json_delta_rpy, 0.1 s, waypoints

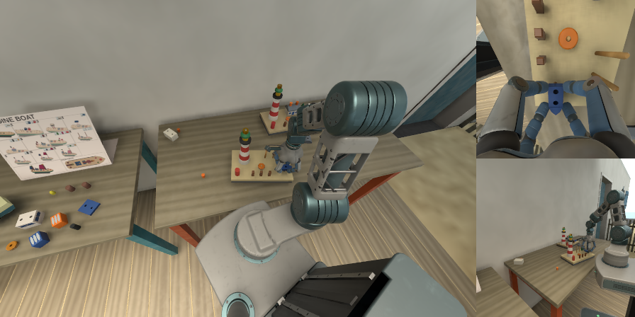R 233 -312 77, 0 0 -100, 17 -99 1, 42, tips 0 -30 157, 31 0 157, 0 31 157, -30 0 158. Base. Head -35 54. Camera -1 121 754, 48 -34 -81, -58 -82 0

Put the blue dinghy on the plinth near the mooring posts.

{"arm": {"position": {"x": 0.2, "y": 0.2, "z": -4.7}, "rotation": {"roll": 0.0, "pitch": 0.0, "yaw": 0.1}, "grip": 0.17, "thumb": {"thumb_x": 0.0, "thumb_y": 3.1, "thumb_z": -1.1}, "index": {"index_x": -6.0, "index_y": -1.0, "index_z": -2.0}, "middle": {"middle_x": 1.0, "middle_y": -5.9, "middle_z": -2.0}, "ring": {"ring_x": 5.1, "ring_y": -1.0, "ring_z": -1.5}}, "head": {"pan": 0.2, "tilt": 0.0}}
